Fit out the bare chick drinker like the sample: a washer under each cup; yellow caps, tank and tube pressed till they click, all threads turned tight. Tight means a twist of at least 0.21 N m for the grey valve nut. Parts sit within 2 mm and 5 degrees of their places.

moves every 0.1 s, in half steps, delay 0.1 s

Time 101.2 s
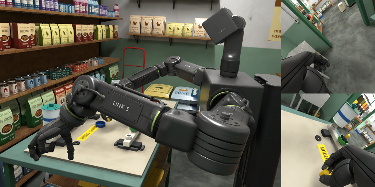C516 R466622554499600501408500461009t513528604i520549605m505550605r492533550l482533545e551554593 L445582390500600500600500504069t513502605i520420605m505420605r492467555l482467550e533548352

R622454457499470497500r500501498l500501498
R621454459499470497500
R617456459499472497500e583502524
R609464463499474497500e576504519
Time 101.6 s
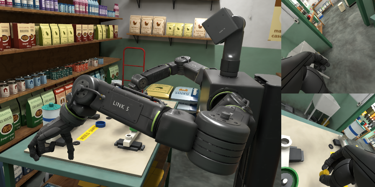C516 R484614547500600500415500447009t513528604i520549605m505550605r492534548l482534544e566554598 L445582390500600500600500504069t513502605i520420605m505420605r492467555l482467550e533548352

R587482469498478499500r500501499l500501499
R564502480498482499500
R537510488
R519508495
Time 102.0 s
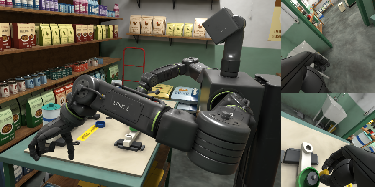C516 R496613543499600500421499439009t513528604i520549605m505550605r492535547l482535543e574556600 L445582390500600500600500504069t513502605i520420605m505420605r492467555l482467550e533548352

R508502497501498498500
Rr500501499
hold
hold
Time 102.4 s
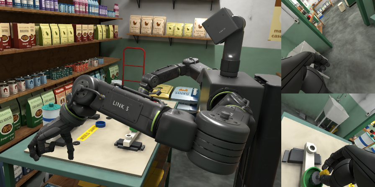C516 R497613543500600500422500438009t513528604i520549605m505550605r492536547l482535543e574556600 L445582390500600500600500504069t513502605i520420605m505420605r492467555l482467550e533548352

hold
R504500500503500503500
R507504498505500504500
R507508498t500511496
R504512500
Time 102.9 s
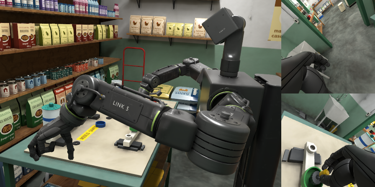C516 R497614543499600502422500438009t513528604i520549605m505550605r492536547l482535543e574556600 L445582390500600500600500504069t513502605i520420605m505420605r492467555l482467550e533548352

R502514501
R502514501
R502514501
R503514499
